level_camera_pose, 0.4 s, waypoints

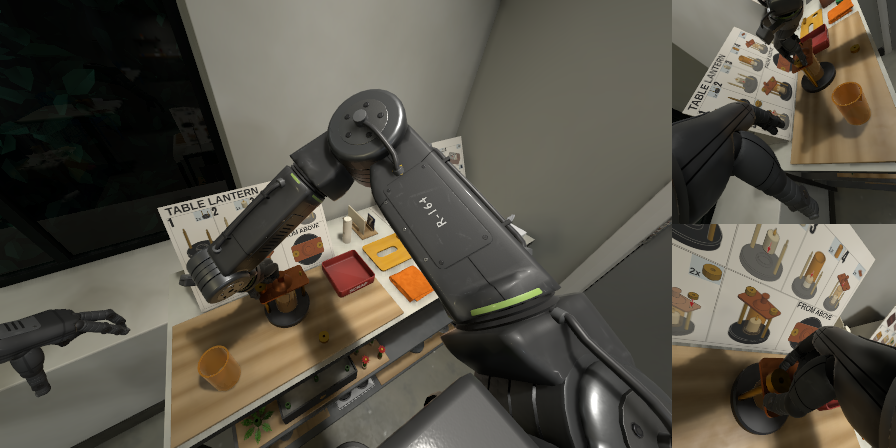R -177 455 311, -1 100 -1, 16 2 99, 18, tips 13 18 105, 13 61 106, 5 36 62, -8 34 55, -18 33 50. L -392 384 137, 0 100 0, -49 0 -87, 81, tips 13 11 103, 20 -89 104, 5 -90 105, -9 -34 55, -18 -33 50. Base. Camera 590, 0 64 77, 100 0 0
R456614328499600499516502599018t500500500i500500500m500500500r500500500l500500500 L402596284500600500451500413081t500500500i500500500m500500500r500500500l500500500 B500500500

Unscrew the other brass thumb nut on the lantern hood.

R456613328499600500566501576018t501500500r499500500l500500499
